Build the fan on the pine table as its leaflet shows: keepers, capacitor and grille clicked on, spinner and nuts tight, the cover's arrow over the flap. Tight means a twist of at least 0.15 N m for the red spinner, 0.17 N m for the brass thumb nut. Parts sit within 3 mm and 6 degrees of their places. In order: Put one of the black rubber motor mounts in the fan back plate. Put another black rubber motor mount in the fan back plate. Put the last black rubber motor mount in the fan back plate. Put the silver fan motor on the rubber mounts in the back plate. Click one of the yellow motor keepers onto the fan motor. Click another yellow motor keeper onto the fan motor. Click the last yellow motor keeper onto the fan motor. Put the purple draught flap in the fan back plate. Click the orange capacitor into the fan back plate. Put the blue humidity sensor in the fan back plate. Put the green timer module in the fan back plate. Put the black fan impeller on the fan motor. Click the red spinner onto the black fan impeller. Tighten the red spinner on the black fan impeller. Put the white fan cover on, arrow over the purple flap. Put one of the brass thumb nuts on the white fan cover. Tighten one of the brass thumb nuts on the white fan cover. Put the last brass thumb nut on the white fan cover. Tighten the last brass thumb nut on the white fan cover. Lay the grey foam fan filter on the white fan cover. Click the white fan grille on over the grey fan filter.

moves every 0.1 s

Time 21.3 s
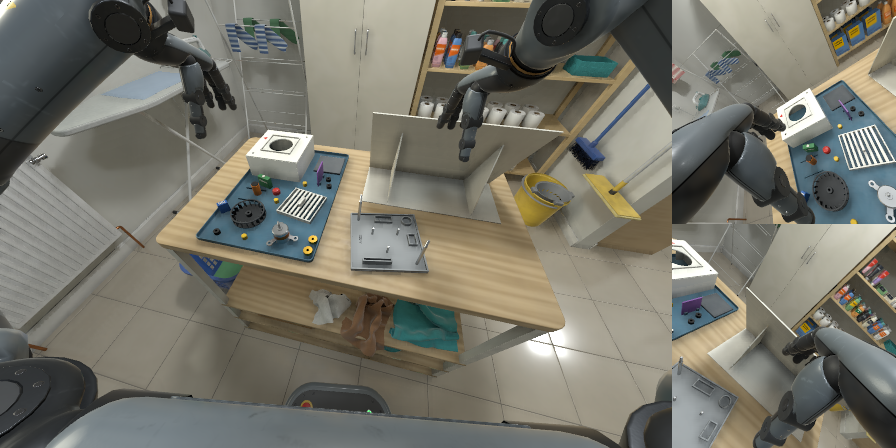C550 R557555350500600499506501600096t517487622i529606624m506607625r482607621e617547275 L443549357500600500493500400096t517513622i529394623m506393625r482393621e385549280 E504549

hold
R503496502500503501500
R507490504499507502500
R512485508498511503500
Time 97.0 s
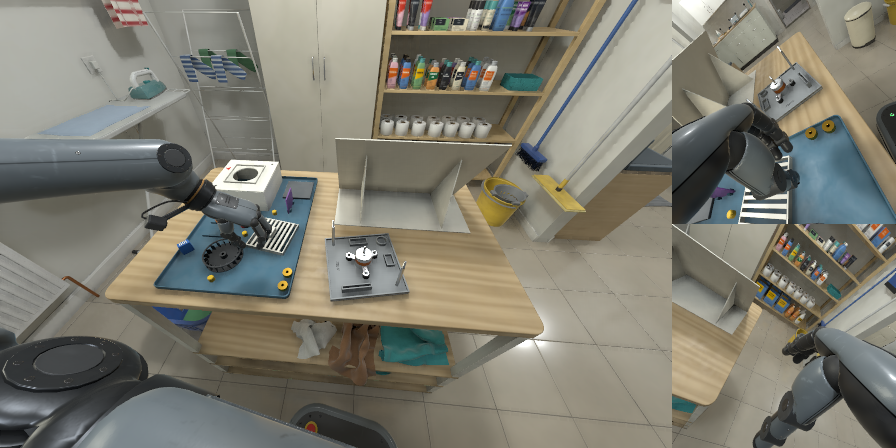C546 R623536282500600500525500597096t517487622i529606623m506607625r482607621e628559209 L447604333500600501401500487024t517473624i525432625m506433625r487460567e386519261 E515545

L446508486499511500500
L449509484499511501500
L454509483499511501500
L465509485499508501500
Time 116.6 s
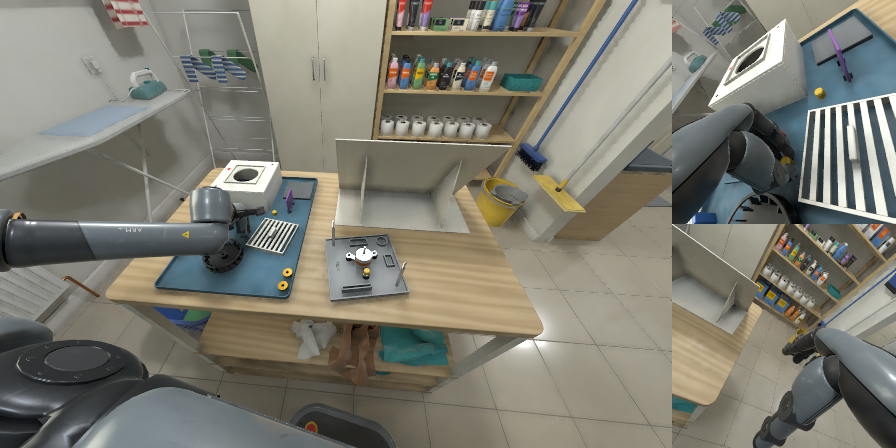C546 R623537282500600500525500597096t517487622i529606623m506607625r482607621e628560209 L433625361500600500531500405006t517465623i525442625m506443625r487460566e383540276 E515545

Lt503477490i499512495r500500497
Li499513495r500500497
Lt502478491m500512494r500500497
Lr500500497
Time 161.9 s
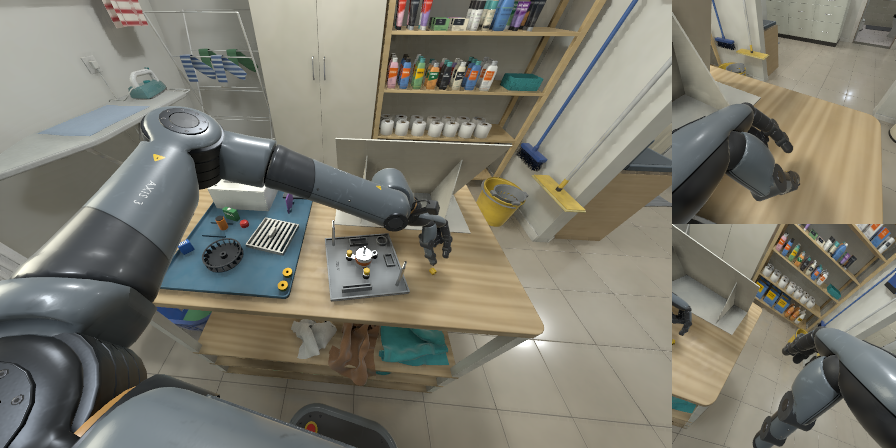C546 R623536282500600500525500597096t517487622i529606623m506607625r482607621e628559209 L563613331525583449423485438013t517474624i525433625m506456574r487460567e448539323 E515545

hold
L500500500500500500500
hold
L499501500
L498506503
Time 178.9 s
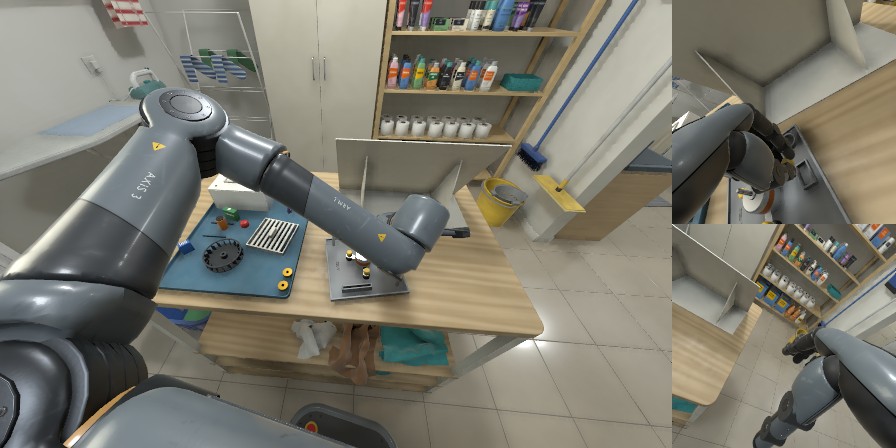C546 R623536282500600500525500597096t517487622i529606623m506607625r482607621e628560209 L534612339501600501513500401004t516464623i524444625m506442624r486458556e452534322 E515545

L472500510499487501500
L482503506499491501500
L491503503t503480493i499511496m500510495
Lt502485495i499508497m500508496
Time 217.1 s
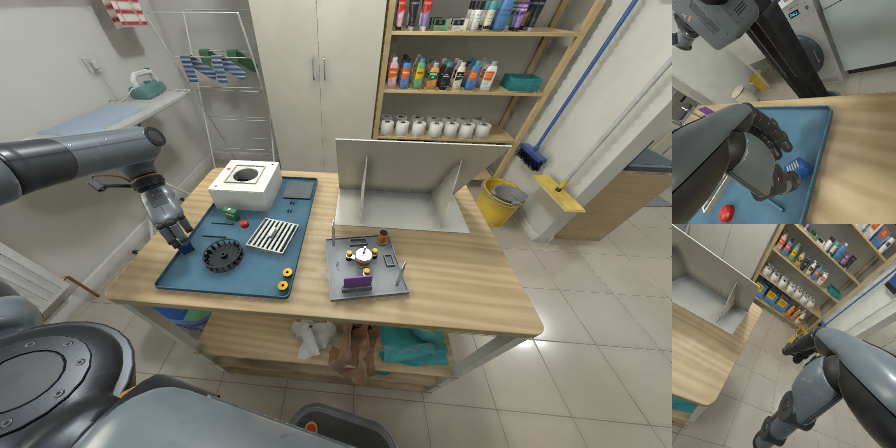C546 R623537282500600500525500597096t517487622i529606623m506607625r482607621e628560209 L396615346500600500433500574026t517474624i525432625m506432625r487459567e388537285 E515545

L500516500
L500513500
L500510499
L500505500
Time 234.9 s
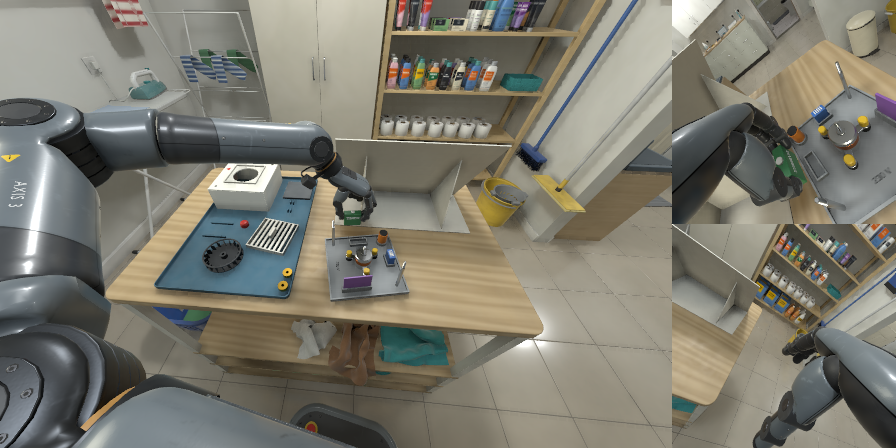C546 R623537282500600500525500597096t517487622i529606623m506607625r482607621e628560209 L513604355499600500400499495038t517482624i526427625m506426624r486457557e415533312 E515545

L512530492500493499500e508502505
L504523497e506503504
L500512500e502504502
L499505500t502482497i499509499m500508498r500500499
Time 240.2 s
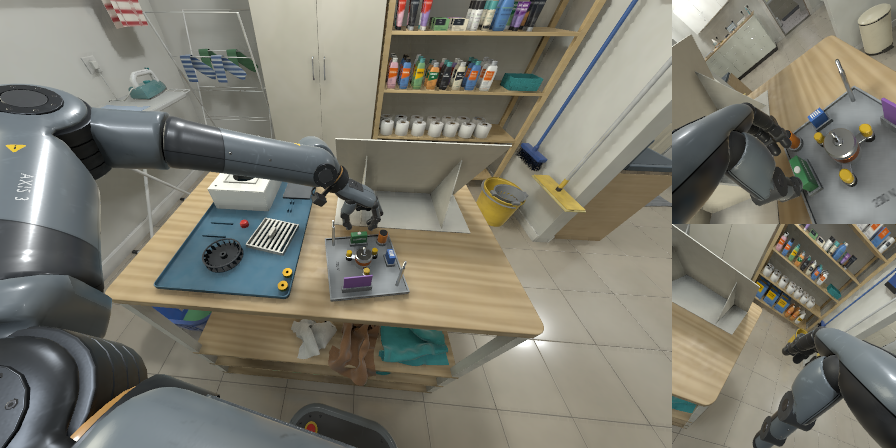C546 R623536282500600500525500597096t517487622i529606623m506607625r482607621e628559209 L516605352501600501401501490041t517482624i526424625m506424625r487460567e417530312 E515545

L475465488500491501500t500498500i500504500m500504500r500501500
L464473485500490501500t500497500m500505500r500501500
L456484483499490500500t500498500i500504500m500504500r500500501
L452494484499490500500t500496500
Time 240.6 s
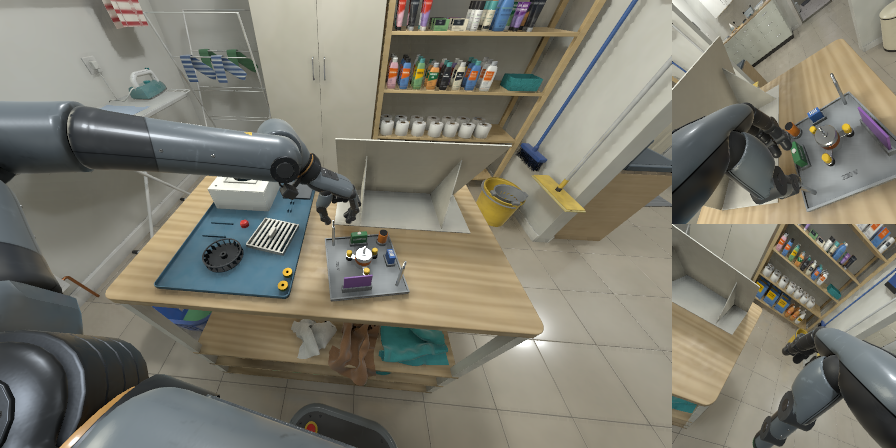C546 R623536282500600500525500597096t517487622i529606623m506607625r482607621e628559210 L499595346501600501403501475032t517478623i526430625m506429624r487460567e402525299 E515545

L450499486499492500500t501487497i500506498m500506498r500499498
L450503488499494501500t500501500i500499500m500500501r500499500
L450505489500495501500t500494499i500504500m500504499r500500499
L450507491500496501500t499505502i500498501m500499501r500500501
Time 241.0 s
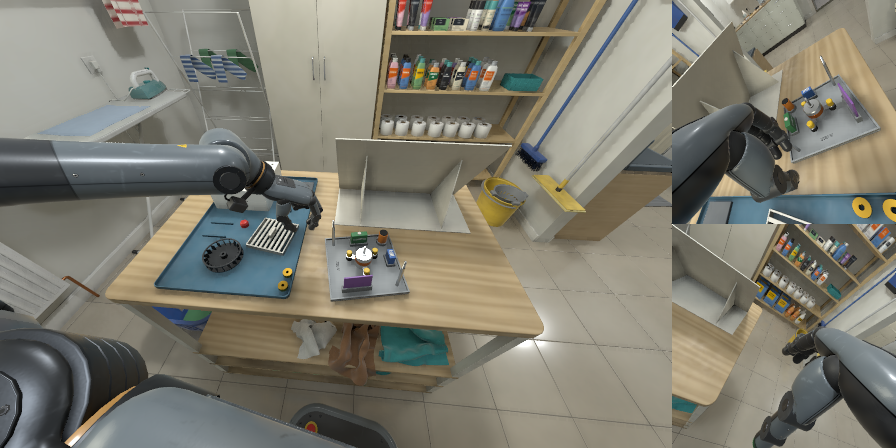C546 R623536282500600500525500597096t517487622i529606623m506607625r482607621e628559209 L478596340501600501406502466023t517472623i525432624m506432624r487459566e388527280 E515545

L449508493499497501500t500497500i500501500m500502499
L449509494t500504501i500498501m500498501
L449509496
L449510498499502501500i500499500e492508470
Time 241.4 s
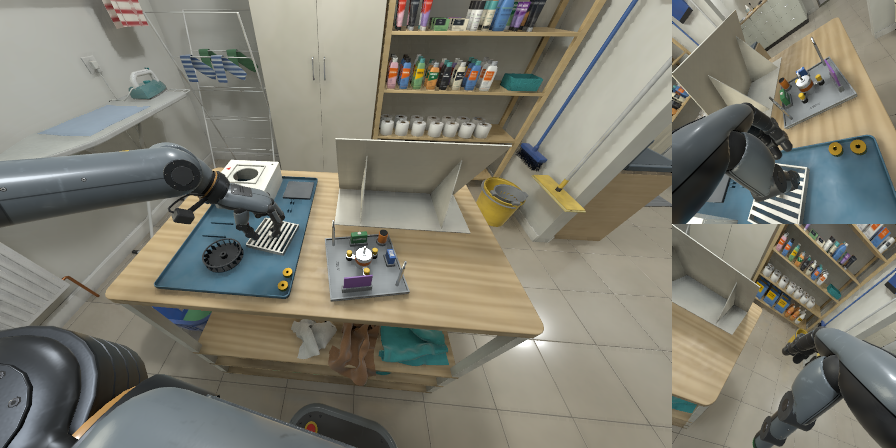C546 R623536282500600500525500597096t517487622i529606623m506607625r482607621e628559209 L455600338501600501407501464027t517474623i526431625m506431625r487459567e382530262 E515545

L449510499499503501500
L450511502500504501500
L450512503500505501500
L454511505499506500500
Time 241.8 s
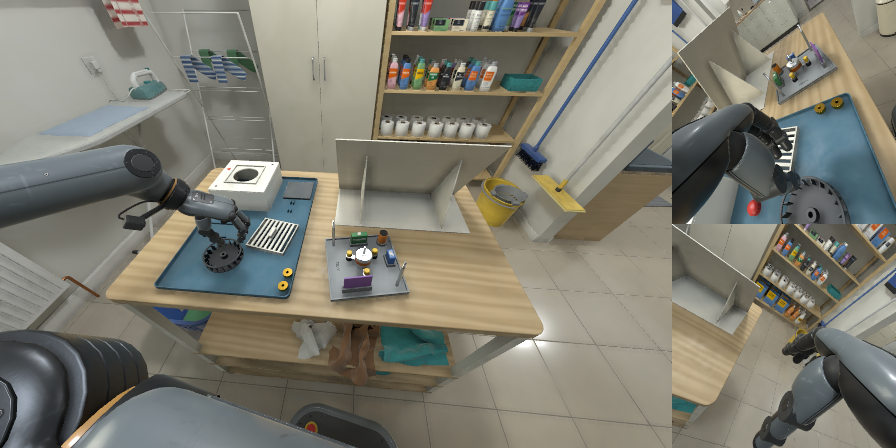C546 R623537282500600500525500597096t517487622i529606623m506607625r482607621e628560209 L434605338501600501405501470028t517475624i526431624m506431625r487459567e380533254 E515545

L459510506499507500500
L469510506500507501500
L480509505500505501500
L490505503
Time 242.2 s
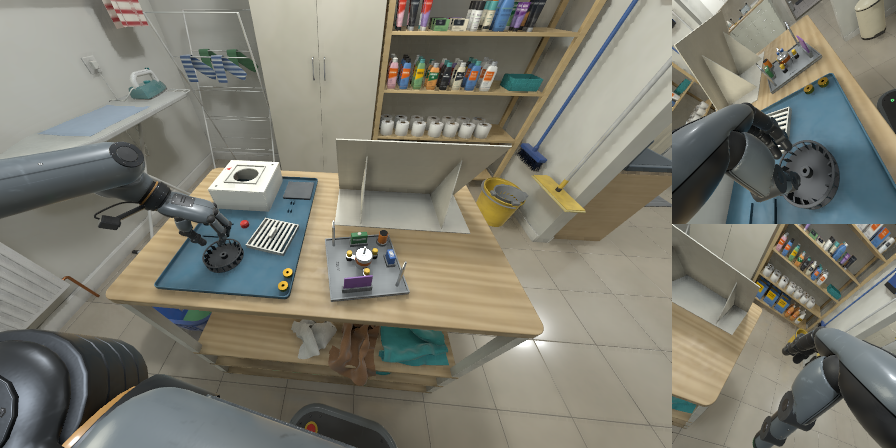C546 R623537282500600500525500597096t517487622i529606623m506607625r482607621e628560209 L422609341500600500402501479028t517475624i526431624m506431625r487459567e381533256 E515545

hold
hold
hold
L503508500
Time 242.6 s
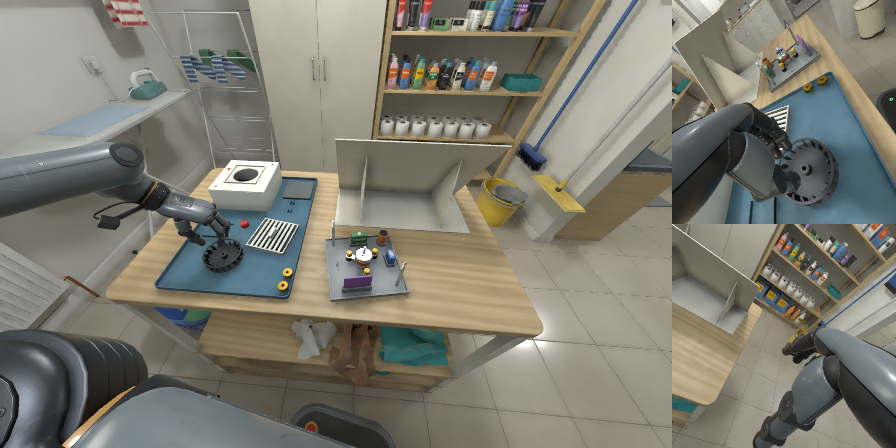C546 R623537282500600500525500597096t517487622i529606623m506607625r482607621e628560209 L421609341500600500402500479028t517475624i526431624m506431625r487459567e381533257 E515545

L506517500
L506521500
L504521500
L502519499
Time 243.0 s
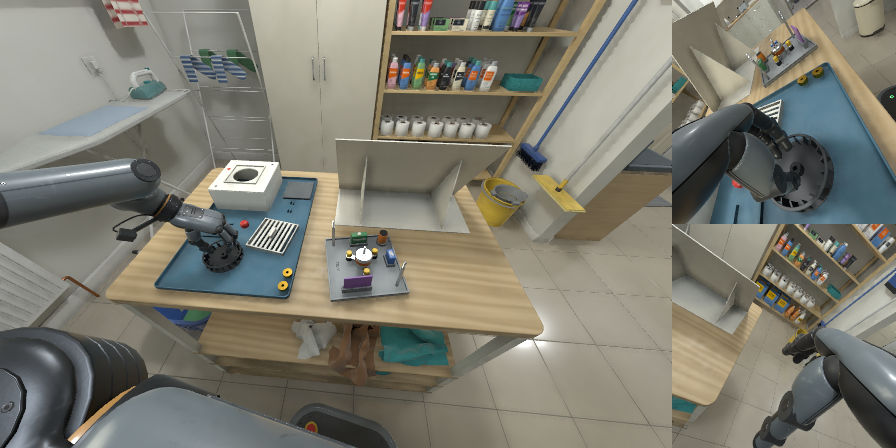C546 R623537282500600500525500597096t517487622i529606623m506607625r482607621e628560209 L424617341500600500402500479028t517475624i526431624m506431625r487459567e381532261 E515545

L501516499
L500513500
L500510500
L500506500
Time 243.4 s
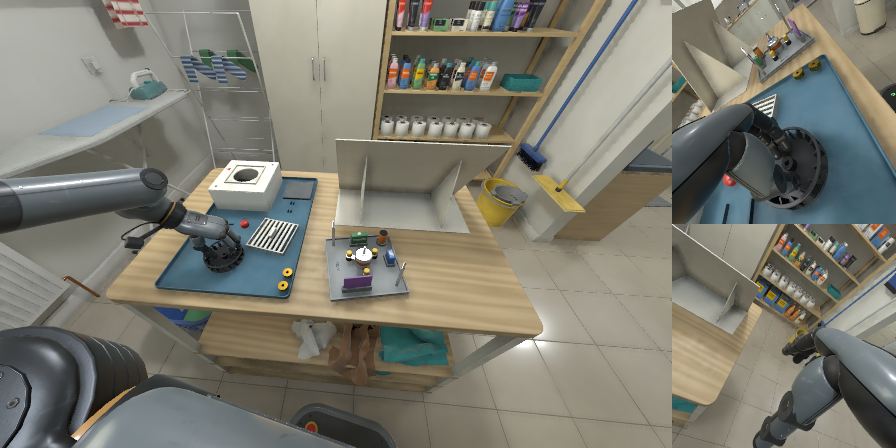C546 R623537282500600500525500597096t517487622i529606623m506607625r482607621e628560210 L424623341500600500402500479028t517475624i526431624m506431625r487459567e382532264 E515545

Lt500497500i500502500m500502500
Lt500494500i500504500m500505500
hold
Lt500495500i500504500m500505500
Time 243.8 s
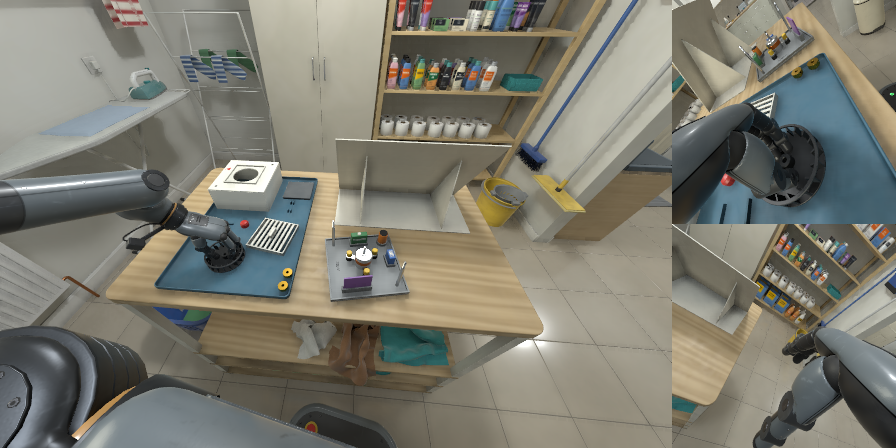C546 R623537282500600500525500597096t517487622i529606623m506607625r482607621e628560209 L424624341500600500402500479020t517471624i525434624m506435625r487459567e382532264 E515545

Lt500496500i500504500m500505500
Lt500496500i500504500m500505500
Lt500496500i500504500m500505500
Lt499500500i500504500m500501500
Lt500498499i500501500m500502499
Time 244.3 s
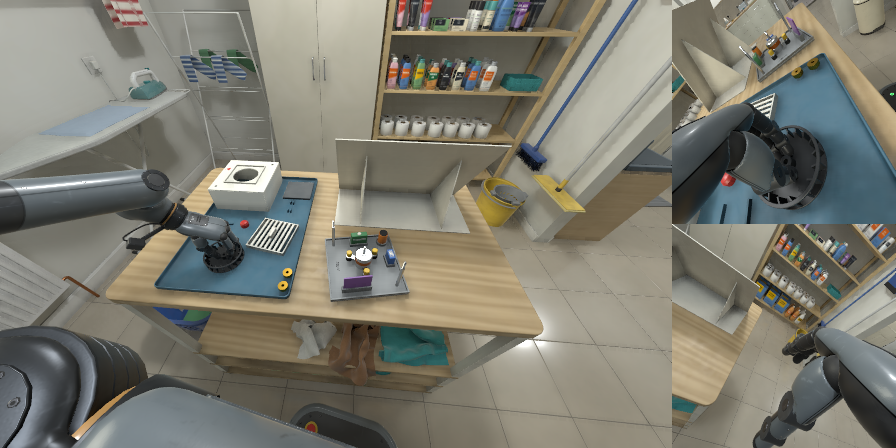C546 R623537282500600500525500597096t517487622i529606623m506607625r482607621e628560209 L424624341500600500402500479012t517468624i525438625m506440625r487459567e382532264 E515545

Lt501491497i500502499m500504498r500500499
Lt502484495i500505498m500507497r500500497
Lt502481493i499508497m500509496
Lt502483494r500500497
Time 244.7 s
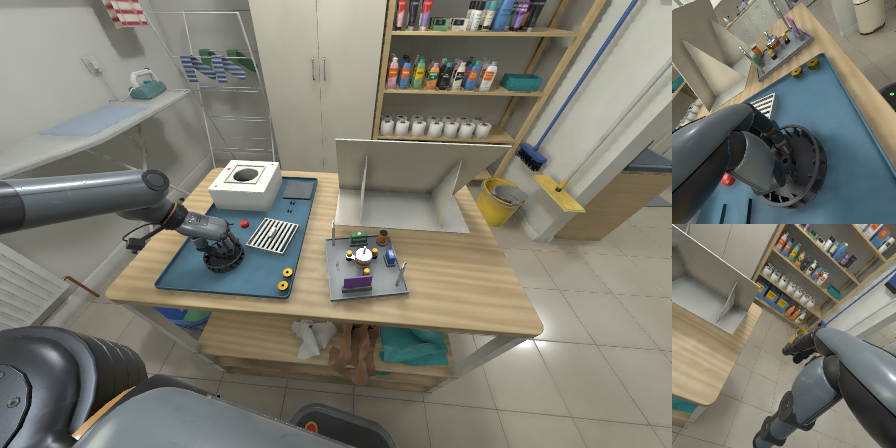C546 R623537282500600500525500597096t517487622i529606623m506607625r482607621e628560209 L424624341500600500402500479009t517465623i525439624m506441625r487459564e382532264 E515545

Li499509497r500500497
hold
Lt501484495r500500497
Lr500500497
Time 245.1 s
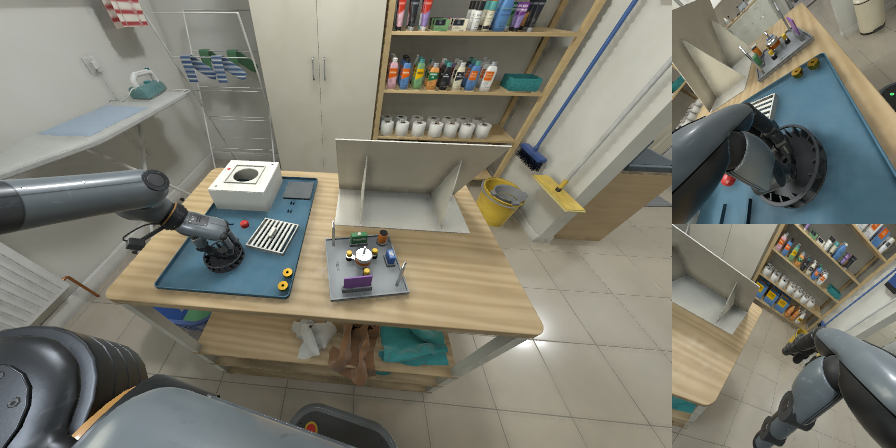C546 R623537282500600500525500597096t517487622i529606623m506607625r482607621e628560209 L424624341500600500402500479008t517465623i525439624m506441624r487459561e382532264 E515545

L500498500
L500490500r500499497
L501481499500501500500
L509477495500504500500
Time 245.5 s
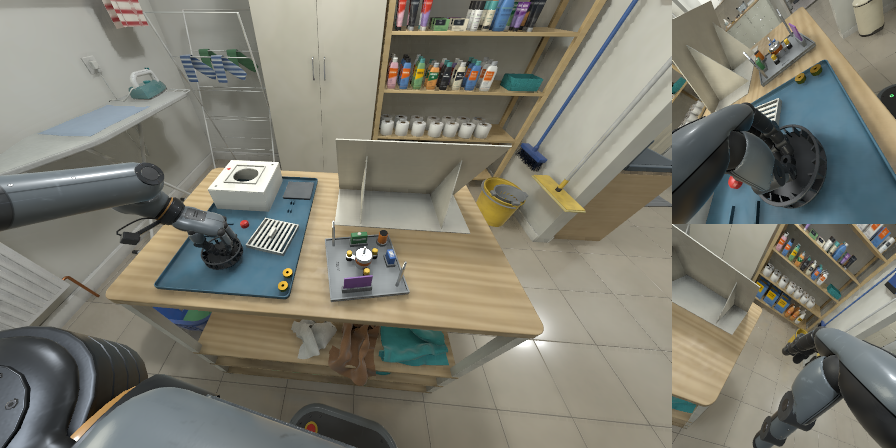C546 R623537282500600500525500597096t517487622i529606623m506607625r482607621e628560209 L424618340500600500402500480008t517465623i525439624m506441624r487458557e381532262 E515545

L520477490500506500500r500499499
L533480487500508501500
L543483486500509501500
L548487487499508500500
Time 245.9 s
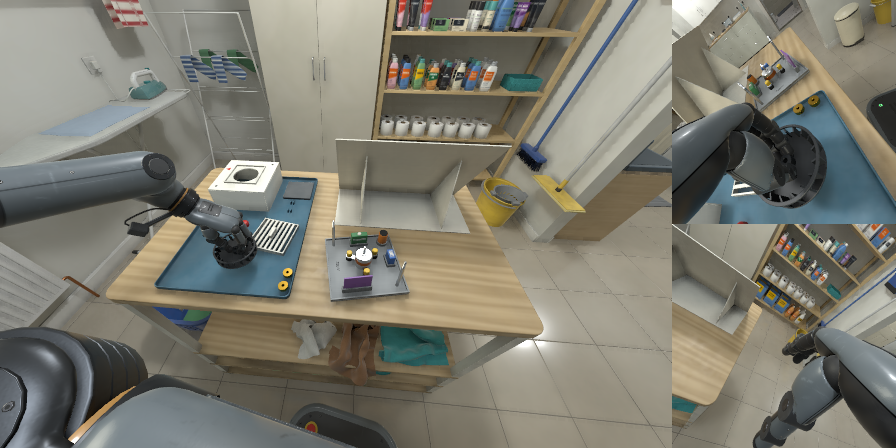C546 R623537282500600500525500597096t517487622i529606623m506607625r482607621e628560209 L440610335499600500400499492008t517465623i525439624m506441624r486457557e381531260 E515545

L549490489499506499500
L549492491500505499500
L550492492500504500500
L550492493
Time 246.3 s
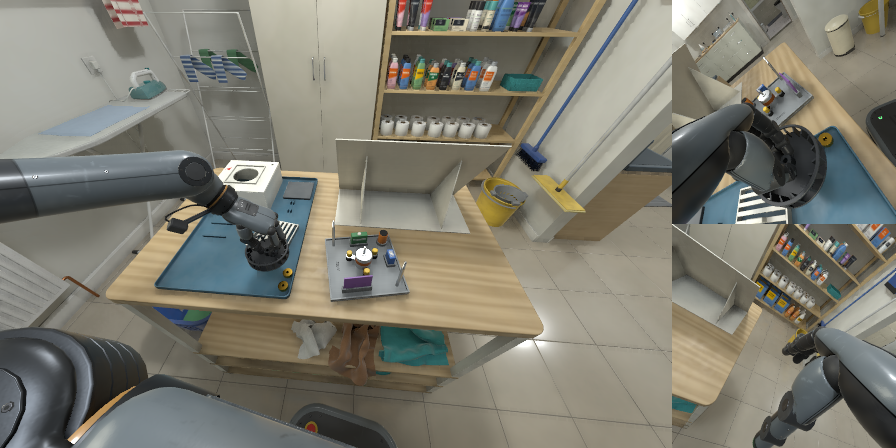C546 R623537282500600500525500597096t517487622i529606623m506607625r482607621e628560209 L462606331499600500400499499008t517465623i525439624m506441624r486457557e383530268 E515545

L551493495
L551494497e514493532
L551494499500498499500e519490534
L551494501500496499500e523488535
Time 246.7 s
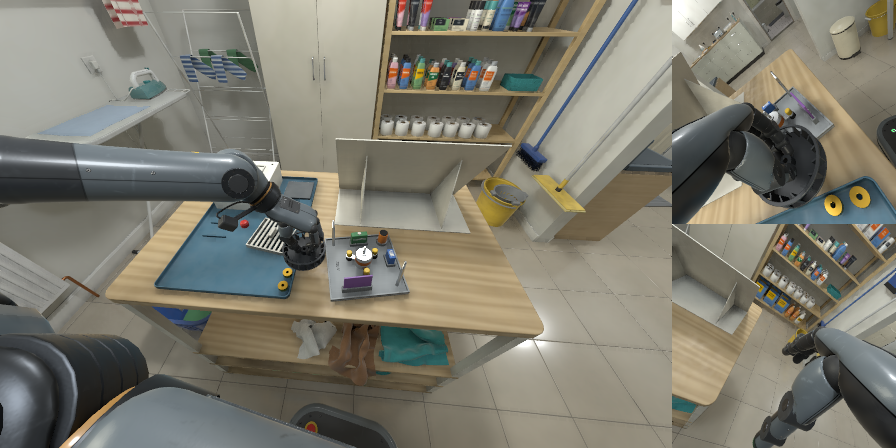C546 R623536282500600500525500597096t517487622i529606623m506607625r482607621e628559209 L484603330499600499400499497008t517465623i525439624m506441624r486457557e390526283 E515545

L551494502500495499500
L551494504501494499500
L550495506501492499500
L547496508501491499500e534490529
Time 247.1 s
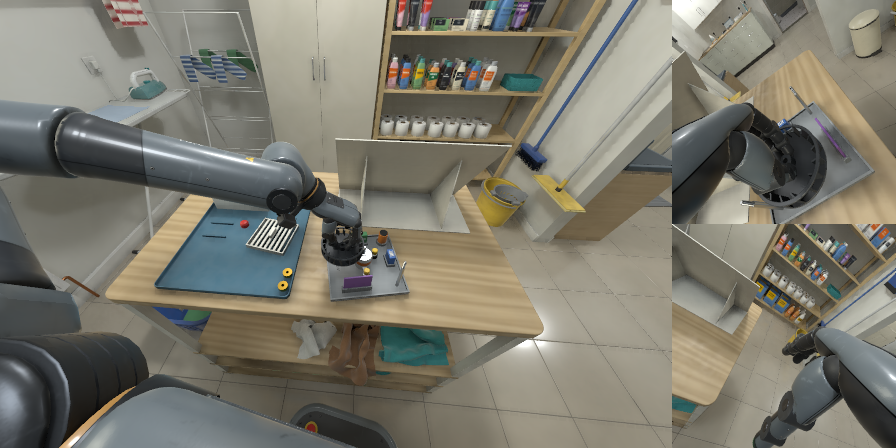C546 R623537282500600500525500597096t517487622i529606623m506607625r482607621e628559209 L504601331499600500401499489008t517465623i525439624m506441624r486457557e403522298 E515545

L542498509501491499500e534491525
L532500509500491499500e527495518
L521502508500493499500e518499512
L510501505501496499500
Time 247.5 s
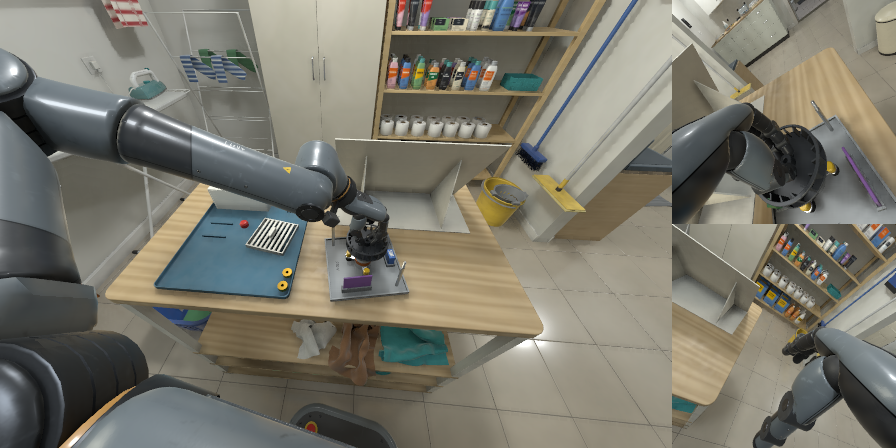C546 R623537282500600500525500597096t517487622i529606623m506607625r482607621e628560209 L519602335499600499403499476008t517465623i525439624m506441624r486457557e415519307 E515545

hold
hold
hold
hold
hold
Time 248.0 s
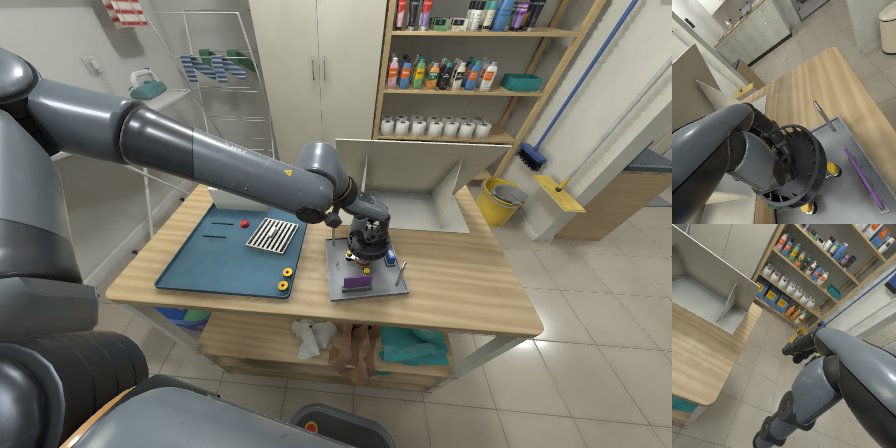C546 R623537282500600500525500597096t517487622i529606623m506607625r482607621e628560209 L519602335499600500403500476008t517465623i525439624m506441624r486457557e415519307 E515545

L498506501500500499500
L496511502499500499500
L496510502
L498507501
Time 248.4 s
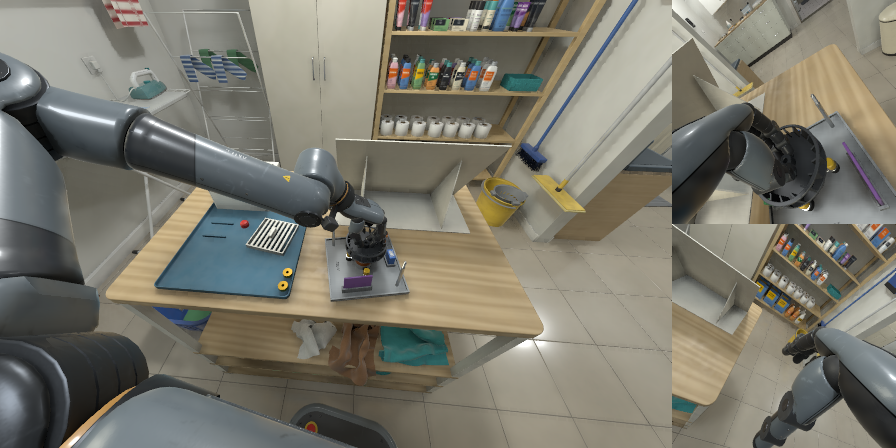C546 R623537282500600500525500597096t517487622i529606623m506607625r482607621e628560209 L518605335500600499403500476008t517465623i525439624m506441624r486457557e415521308 E515545

L500506500
L501506500
hold
hold
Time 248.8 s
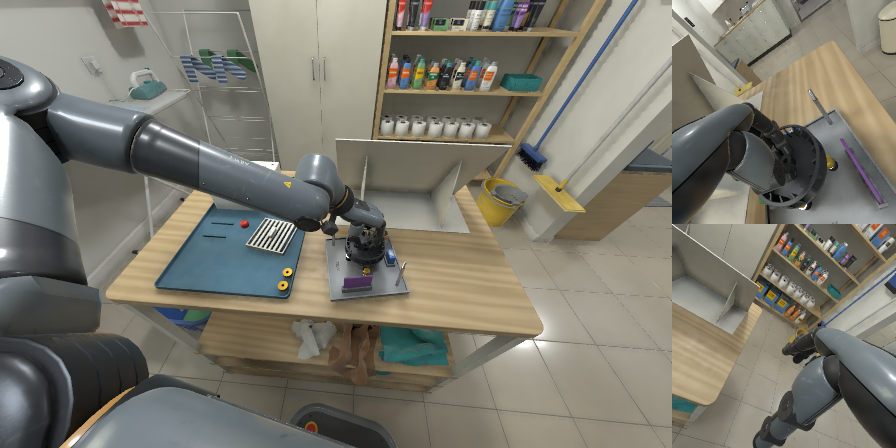C546 R623537282500600500525500597096t517487622i529606623m506607625r482607621e628560209 L518607336500600499403500476008t517465623i525439624m506441624r486457557e415522309 E515545

hold
L500505500
L500510500
L500512501
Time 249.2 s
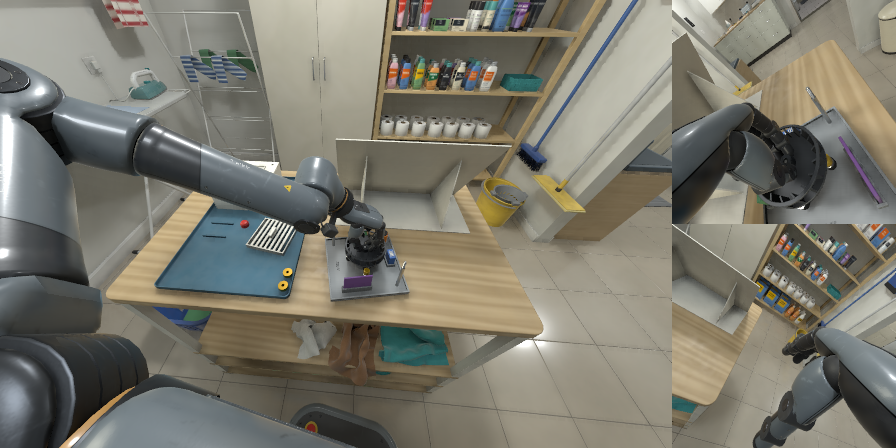C546 R623537282500600500525500597096t517487622i529606623m506607625r482607621e628560210 L518609335500600499403500476008t517465623i525439624m506441624r486457557e415523309 E515545

L500510501
L500507500
L500505500
L500506500
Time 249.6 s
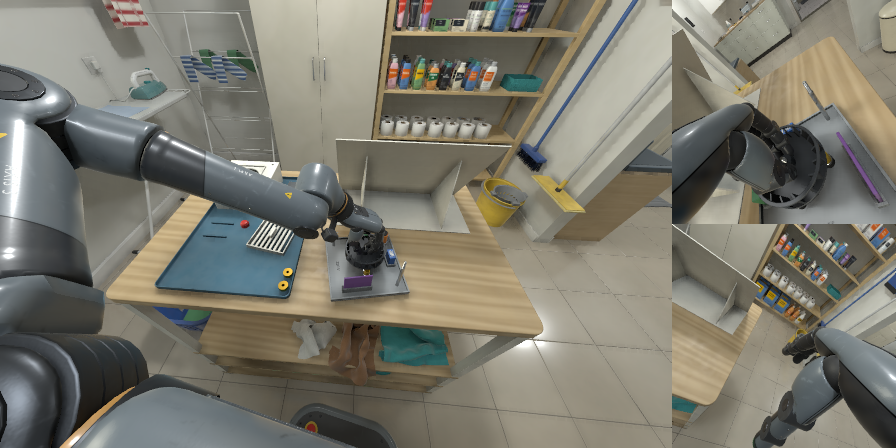C546 R623537282500600500525500597096t517487622i529606623m506607625r482607621e628560210 L518612336501600499403500476008t517465623i525439624m506442624r486457557e416525310 E515545

hold
hold
L500504501
L500502502
hold
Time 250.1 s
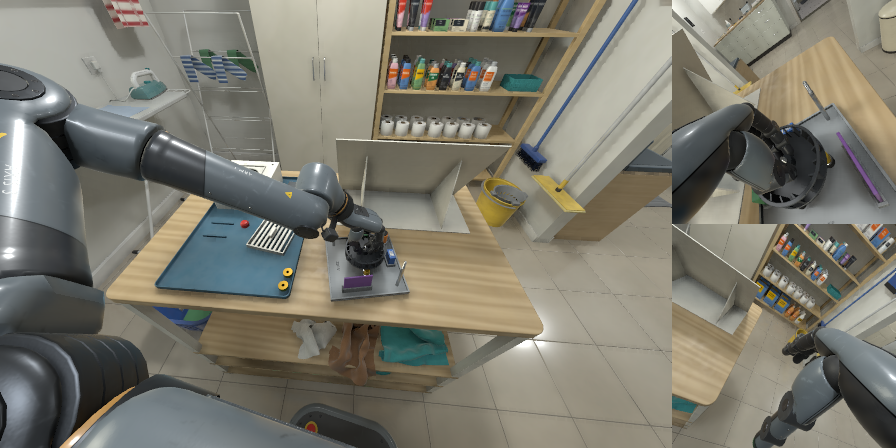C546 R623537282500600500525500597096t517487622i529606623m506607625r482607621e628560210 L518612336500600499403500476008t517465623i525439624m506442624r486457557e416525310 E515545

L500502501
L500503500
hold
L501503500
hold
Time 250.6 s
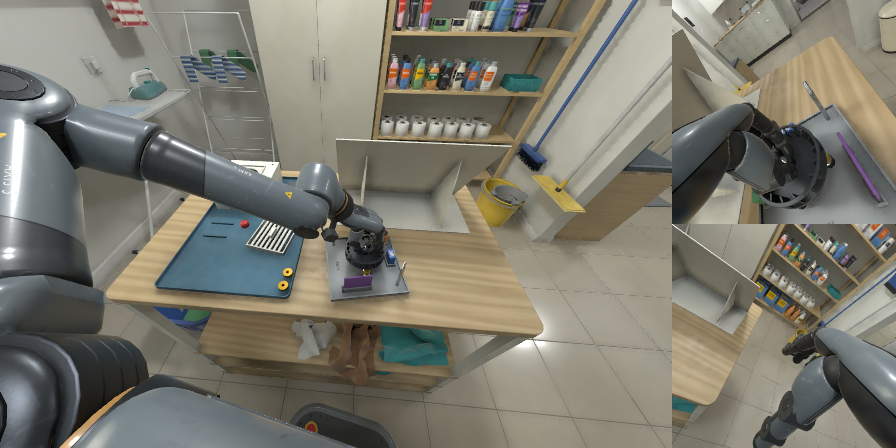C546 R623537282500600500525500597096t517487622i529606623m506607625r482607621e628560210 L518612336500600499403500476008t517465623i525439624m506442624r486457557e416525310 E515545

hold
L501504501
hold
L500504501
L500505501
L500506500
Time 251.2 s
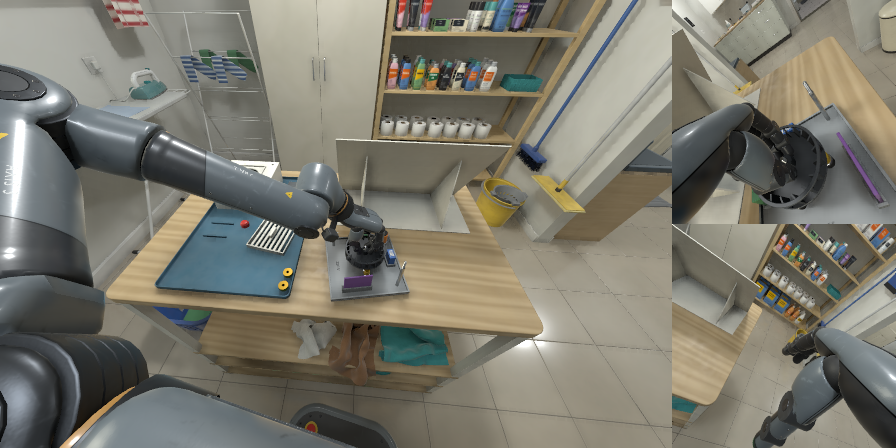C546 R623537282500600500525500597096t517487622i529606623m506607625r482607621e628560210 L518612336501600499403500476008t517465623i525440624m506442624r486457557e416525310 E515545

L499507500
hold
hold
L500504501e503498501
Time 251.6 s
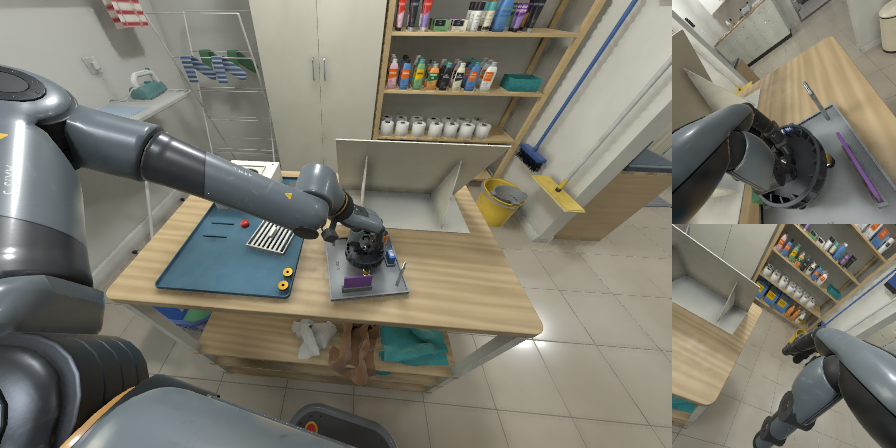C546 R623537282500600500525500597096t517487622i529606623m506607625r482607621e628560210 L518612336501600500403501476008t517465623i525439624m506442624r486457557e416525310 E515545

L501502502
L500502501
Lt501483494m500506498
L500503500
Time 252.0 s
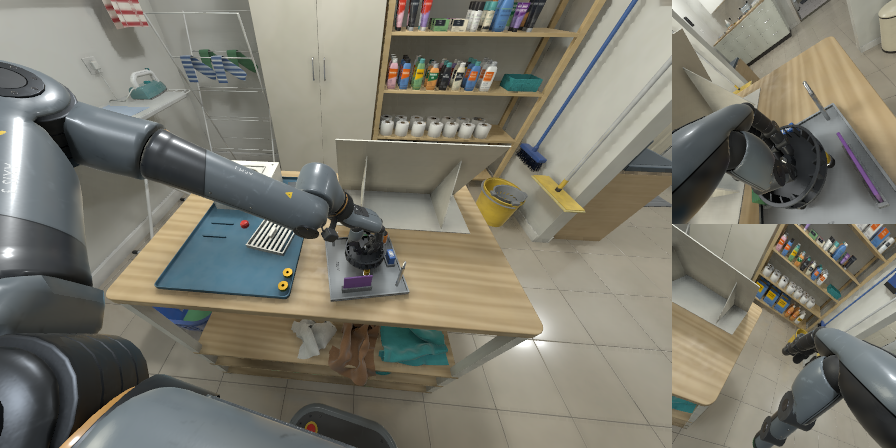C546 R623537282500600500525500597096t517487622i529606623m506607625r482607621e628560210 L518612336500600499403500476008t517465623i525439624m506442624r486457557e416524310 E515545

hold
L501503500
hold
L502503501
hold
L501504502
L500504502
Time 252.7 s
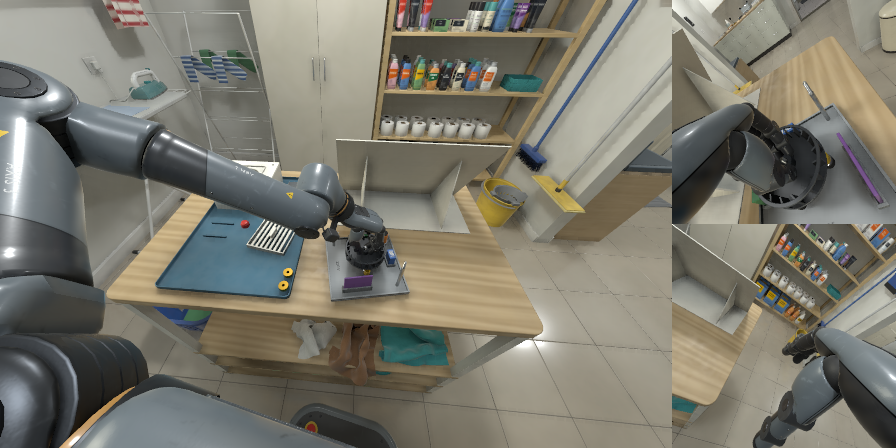C546 R623537282500600500525500597096t517487622i529606623m506607625r482607621e628560210 L519612336500600499403500476008t517466623i525440624m506442624r486457557e417524311 E515545

L500505501
L500506500
L499507500
hold
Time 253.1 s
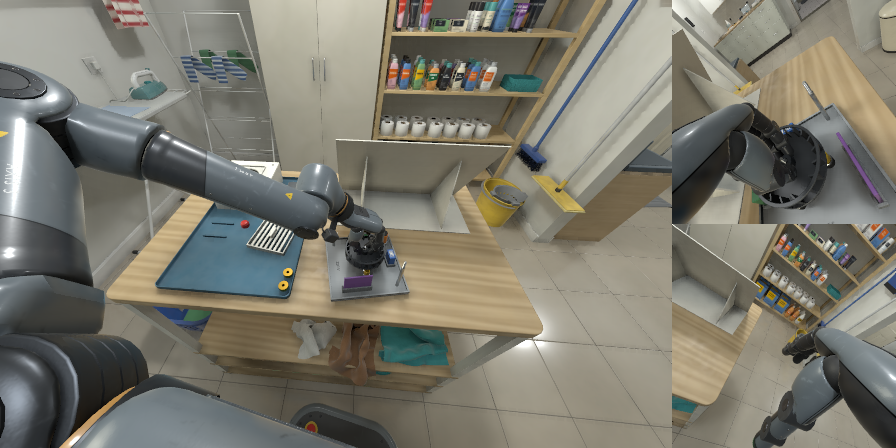C546 R623537282500600500525500597096t517487622i529606623m506607625r482607621e628560210 L518612336501600500403500476008t517465623i525440624m506442625r486457557e416524310 E515545

hold
L500503501
L501501501t501487496i500506498m500505498
L501500501t500496499i500502499m500502499
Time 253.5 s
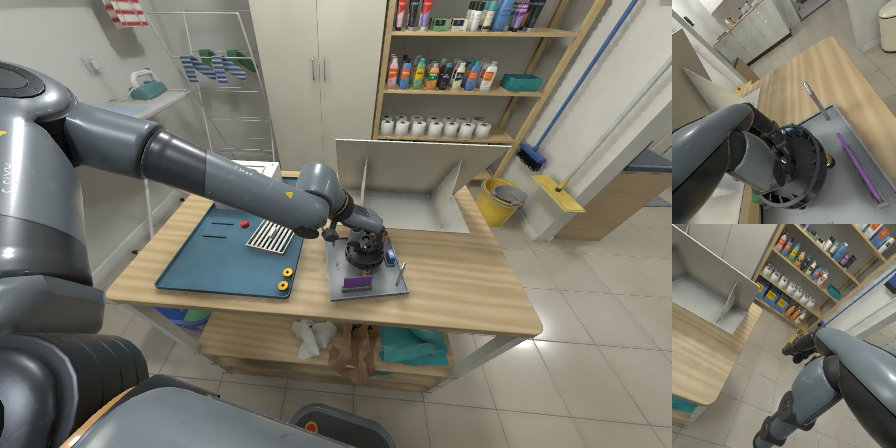C546 R623537282500600500525500597096t517487622i529606623m506607625r482607621e628560210 L518612336500600499403500476009t517466623i525439624m506442625r486457557e416524310 E515545

Lt500501500i500499500m500499500
Lt500501500i500499500
Lt500501500i500498500m500498500
Lt500502500i500497500m500497500
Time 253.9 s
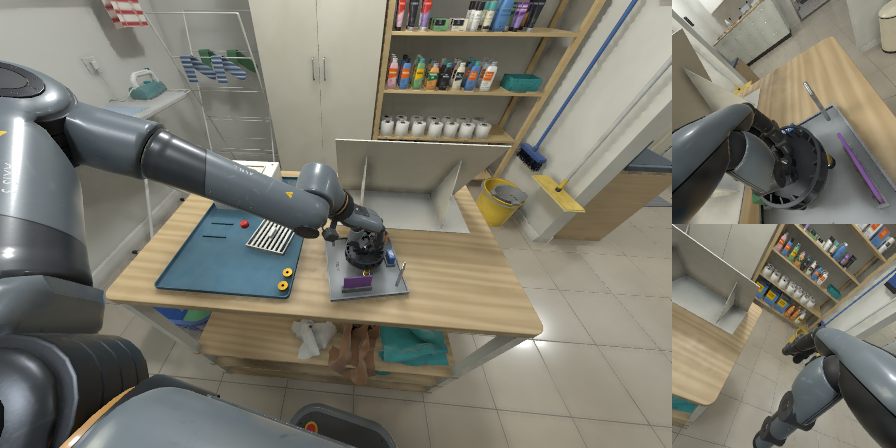C546 R623537282500600500525500597096t517487622i529606623m506607625r482607621e628560209 L518612336500600499403500476013t517468624i525438624m506440625r486457557e416524310 E515545

Lt500505500i501494500m500493500r500501502
Lt500506500i500496501r500501505
Lt500506500r500501505
Lm500497500r500501506
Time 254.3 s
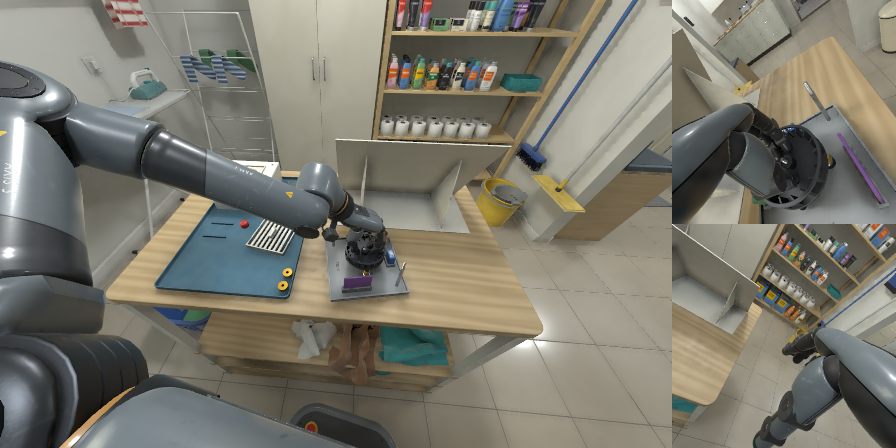C546 R623537282500600500525500597096t517487622i529606623m506607625r482607621e628560209 L518612336500600499403500476023t517473623i525433625m506435624r487459561e416524310 E515545

L500499500t500503500i500501500r500501505
L500492500t500502500m500497501r500501504
L500483500t500503500i500498500m500495501
L498474500500499500500t500505500i501494500m500493500r500500501
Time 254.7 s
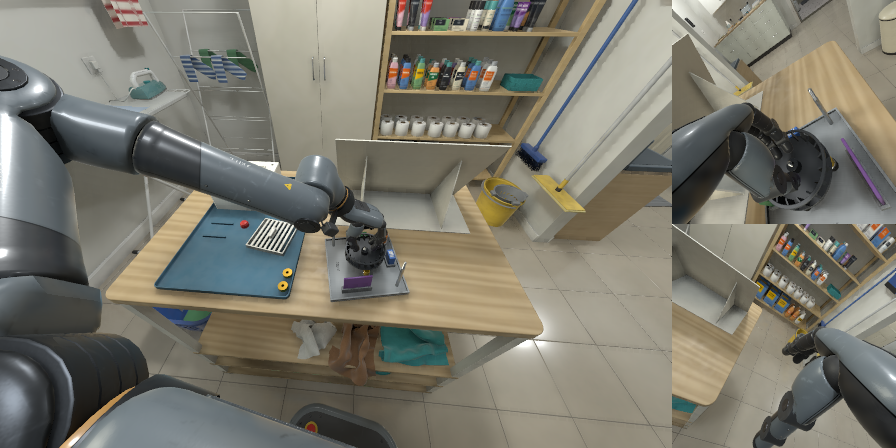C546 R623537282500600500525500597096t517487622i529606623m506607625r482607621e628560209 L518607336500600499403500476028t517476623i525432625m506431625r487460566e415522309 E515545

L492469502500497500500t500504500r500500501
L477472508500491500500m500497500e480489479
L462480514500485501500
L453490518500483501500
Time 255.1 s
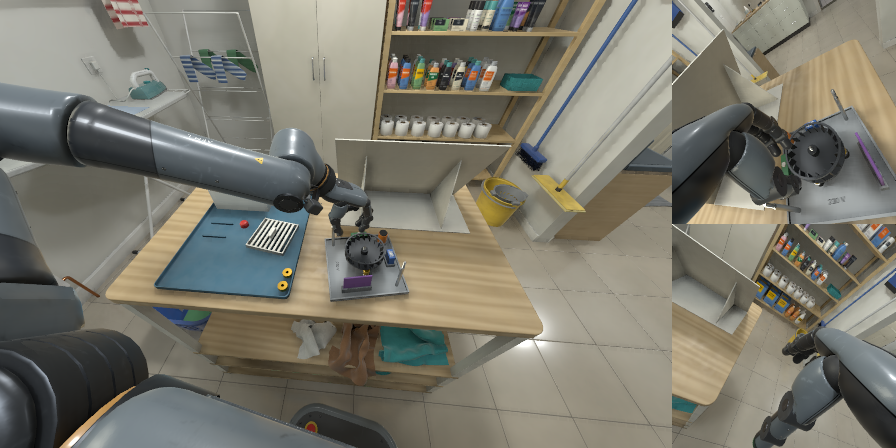C546 R623537282500600500525500597096t517487622i529606623m506607625r482607621e628560209 L506596340500600500408500460036t517479623i526427625m506427625r487460567e406518300 E515545

L450499519500482500500
L450504519499482500500
L450505519499483501500
L450507519500483501500
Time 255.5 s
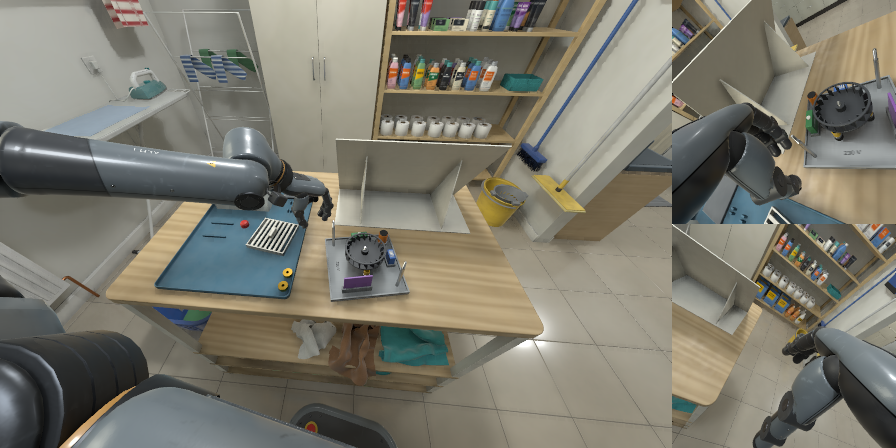C546 R623537282500600500525500597096t517487622i529606623m506607625r482607621e628560209 L484597348501600499422500437036t517479623i526427625m506427625r487460567e393524287 E515545

L451508519500483501500
L450509519500484501500
L450510519500484501500
L450510519500483501500
